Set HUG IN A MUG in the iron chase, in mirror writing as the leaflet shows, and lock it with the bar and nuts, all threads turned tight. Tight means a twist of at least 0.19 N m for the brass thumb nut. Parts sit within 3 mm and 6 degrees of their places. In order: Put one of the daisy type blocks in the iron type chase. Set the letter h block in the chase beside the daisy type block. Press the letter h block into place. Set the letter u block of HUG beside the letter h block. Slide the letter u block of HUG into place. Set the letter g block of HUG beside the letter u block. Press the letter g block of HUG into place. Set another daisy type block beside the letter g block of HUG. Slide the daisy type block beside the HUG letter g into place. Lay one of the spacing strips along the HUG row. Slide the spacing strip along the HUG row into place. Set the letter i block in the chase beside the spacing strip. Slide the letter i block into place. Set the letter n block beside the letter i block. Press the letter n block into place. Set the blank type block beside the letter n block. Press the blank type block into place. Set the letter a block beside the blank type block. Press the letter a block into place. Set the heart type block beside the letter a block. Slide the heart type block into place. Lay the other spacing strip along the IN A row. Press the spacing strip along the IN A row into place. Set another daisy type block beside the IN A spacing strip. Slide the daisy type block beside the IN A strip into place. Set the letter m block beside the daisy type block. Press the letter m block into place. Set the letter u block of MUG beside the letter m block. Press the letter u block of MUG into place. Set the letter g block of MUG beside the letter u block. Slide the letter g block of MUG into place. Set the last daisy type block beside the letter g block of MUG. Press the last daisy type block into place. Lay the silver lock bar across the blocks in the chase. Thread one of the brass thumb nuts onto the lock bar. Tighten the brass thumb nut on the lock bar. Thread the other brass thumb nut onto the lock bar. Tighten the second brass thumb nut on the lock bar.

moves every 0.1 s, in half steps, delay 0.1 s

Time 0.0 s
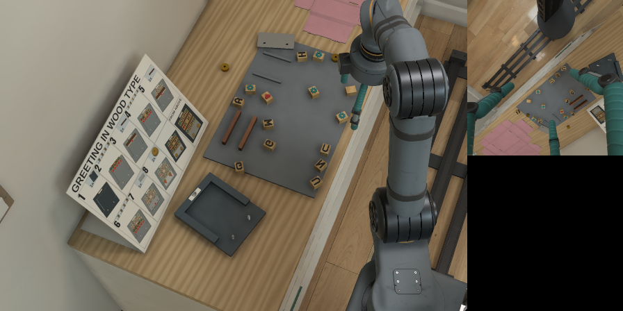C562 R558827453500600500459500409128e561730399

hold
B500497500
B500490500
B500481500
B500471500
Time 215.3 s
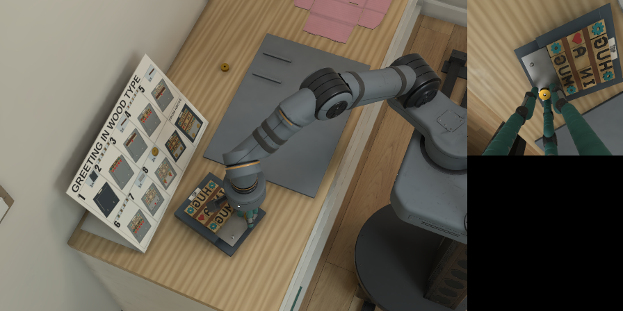C562 R486901418500600500402500521030e532799442

R501500498499384502500
R501498498500384500500e501500498
R500498500500384500500
R499500502500384500500
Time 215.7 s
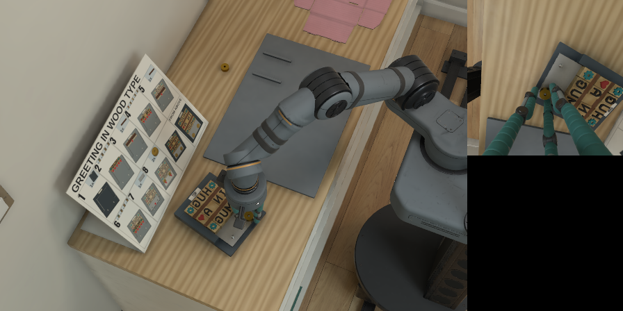C562 R487901418500600500422500437030e532798442

R500500500500384500500
R500502500500384500500
R500500500500382500500
R500500500500382500500
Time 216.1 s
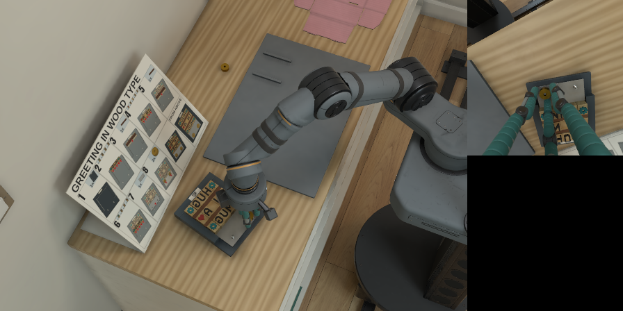C562 R487901418500600500500500400030e531797441

R500500500500384500500
R500500500500384500500
R500500500500384500500
R500500500500382500500e498502499
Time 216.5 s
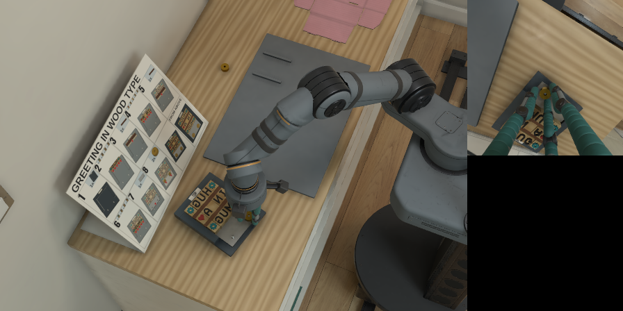C562 R487901418500600500578500438030e531796441

R500500500500382500500
R500500500500384500500
R500500500500384500500
R500500500502384501500
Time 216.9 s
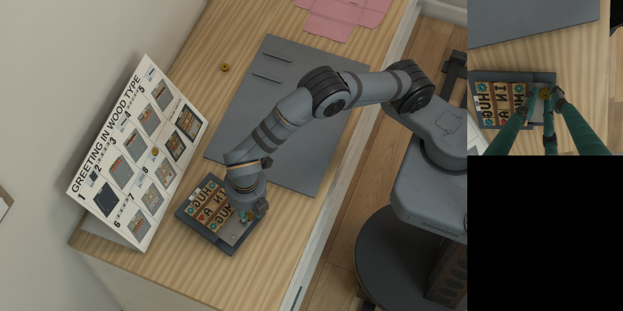C562 R487901418500600500597500523030e530795441

R500500500502384501500
R500500500500400500491
R500500500500482500500
R500500500500570500500e503508504
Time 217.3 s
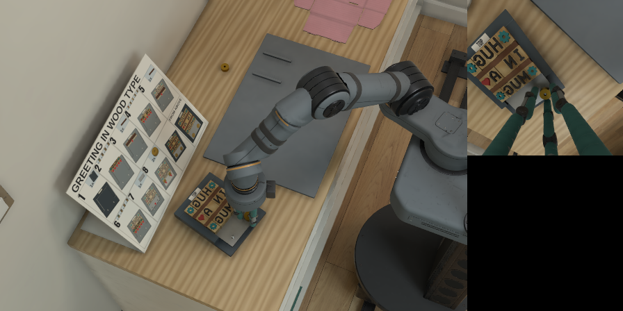C562 R487901418500600500548500588029e530795440

R500500500500610500500
R498500499500618500500
R498500499500616500500
R497500501500616500500
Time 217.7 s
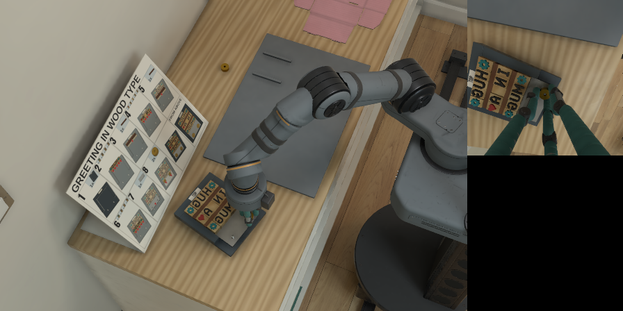C562 R487901418500600500593500538023e530796441

R497500501500616500500
R497500501500618500500
R497500501500618500500e504510506
R497500501500616500500
